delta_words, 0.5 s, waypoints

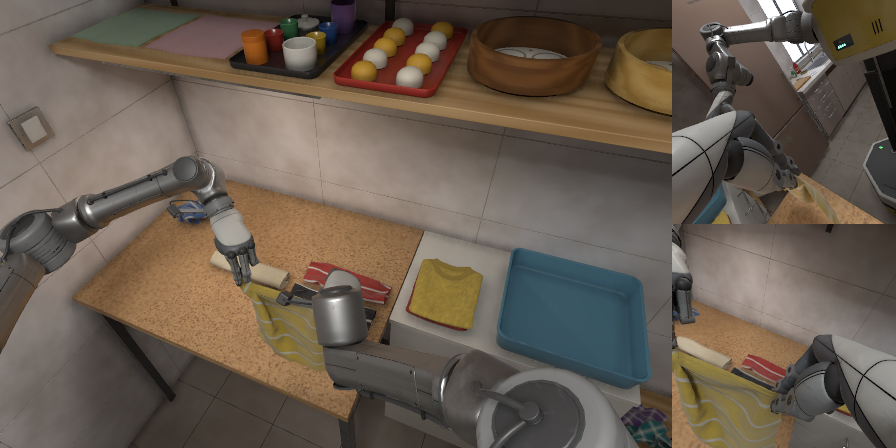R -61 699 485, -31 94 16, 36 -5 93, 0, tips 17 43 136, 26 54 136, 8 51 135, -11 46 60. L -244 699 567, 11 97 -23, -56 25 79, 0, tips 17 -43 136, 27 -52 135, 9 -53 136, -11 -47 60. Base. Camera 1806, -4 69 72, 100 5 0

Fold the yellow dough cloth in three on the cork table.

R right 1 up 36 near 1 tipnear 2 cw 1 tipright 2t503523492i497489496m498492496r500499501 L right 6 down 5 near 2 tipnear 1 tipright 3t503478492i496509496m497509495r500500500 B500500500
